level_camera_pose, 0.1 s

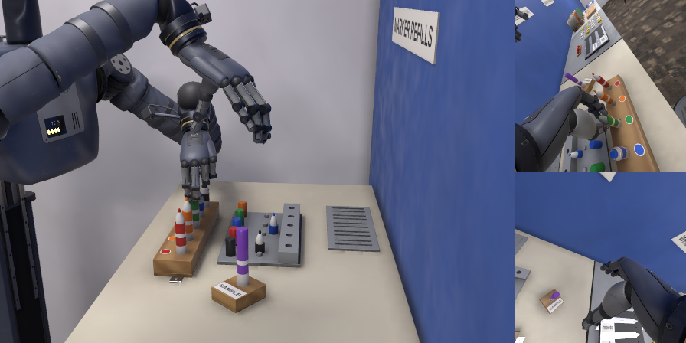R -44 194 820, 0 100 0, 92 0 -39, 96, tips 15 -12 123, 21 106 124, 4 106 125, -13 107 122, -28 104 102. L -141 405 1104, 5 100 -3, -10 3 99, 8, tips 15 -34 124, 24 -56 125, 6 -58 124, -10 -42 58, -22 -41 53. Base. Camera 517, 0 31 95, 100 1 0
R489549455500600500592500461096t500500500i500500500m500500500r500500500l500500500 L465601526505600497490503599008t500500500i500500500m500500500r500500500l500500500 B500500500

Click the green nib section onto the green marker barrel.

R489548455 L465601526504600498490503599010t500502500i500499499m500498499
